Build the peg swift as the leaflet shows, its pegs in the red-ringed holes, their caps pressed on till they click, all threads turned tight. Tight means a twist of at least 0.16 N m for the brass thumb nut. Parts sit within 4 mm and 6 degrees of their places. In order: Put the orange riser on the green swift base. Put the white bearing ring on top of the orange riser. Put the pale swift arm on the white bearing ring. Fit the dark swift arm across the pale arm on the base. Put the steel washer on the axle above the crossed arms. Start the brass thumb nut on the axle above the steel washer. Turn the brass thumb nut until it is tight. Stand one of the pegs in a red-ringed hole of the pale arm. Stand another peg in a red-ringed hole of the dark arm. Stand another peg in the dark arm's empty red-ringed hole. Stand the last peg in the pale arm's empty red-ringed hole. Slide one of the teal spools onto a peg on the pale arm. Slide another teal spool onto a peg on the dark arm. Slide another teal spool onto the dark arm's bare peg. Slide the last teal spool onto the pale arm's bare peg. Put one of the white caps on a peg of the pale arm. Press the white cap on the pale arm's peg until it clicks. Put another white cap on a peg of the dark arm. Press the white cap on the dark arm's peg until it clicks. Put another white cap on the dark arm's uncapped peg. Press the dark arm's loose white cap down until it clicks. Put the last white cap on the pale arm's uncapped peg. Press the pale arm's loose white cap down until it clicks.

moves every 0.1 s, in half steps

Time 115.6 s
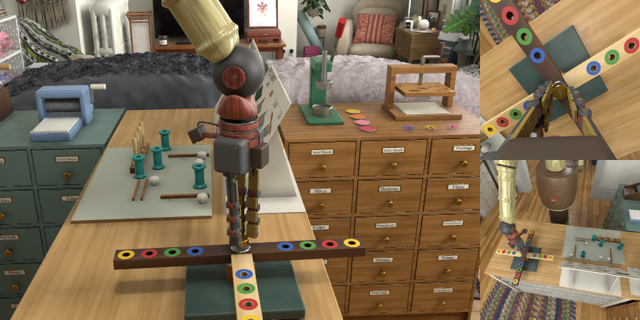C521 R497617456500600500456500410027e431465467

R496498500500618500500
R496498500500618500500
R496498500501618498500
R496498500501618498500
R496498500500616500500
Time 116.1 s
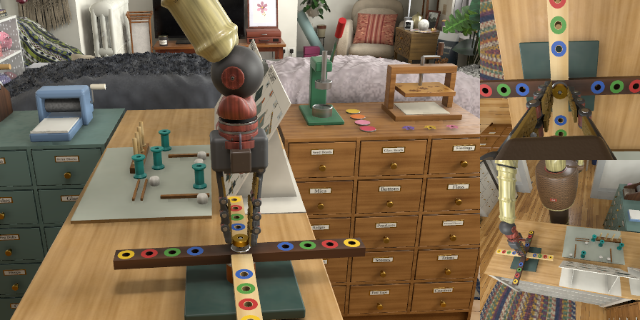C521 R497617456500600500400500502027e431464467

R495498502500616500500
R495498502501618498500
R496498503500618500500
R496498503500618500500
R496498503500618500500
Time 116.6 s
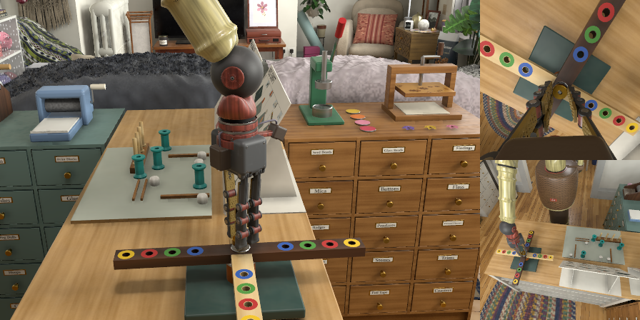C521 R497617456500600500450500587027e431464468

R496498503500610500511
R496498503500572500500
R496498503500530500500
hold
hold
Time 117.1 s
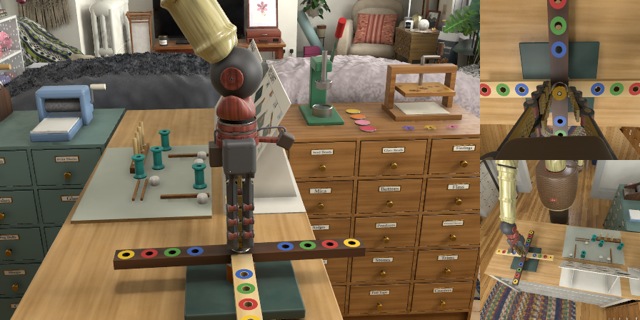C521 R496617456500600500490500600037e431465468

hold
R500494500500492500500
R498496499500454500500
R498496499500412500500
R498496499500388500500
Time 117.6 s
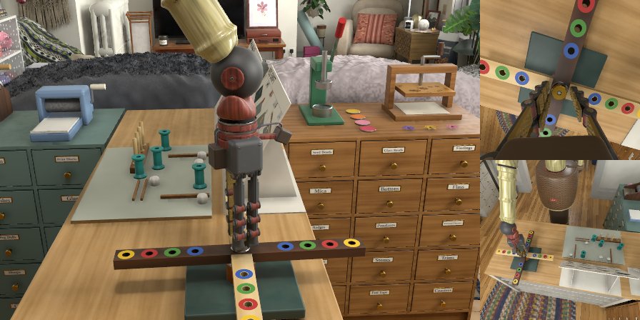C521 R496617456500600500452500588039e431465468

R498496499500382500500
R498496499500382500500
R498496499500382500500
R498496499500384500500
R498496499500382500500
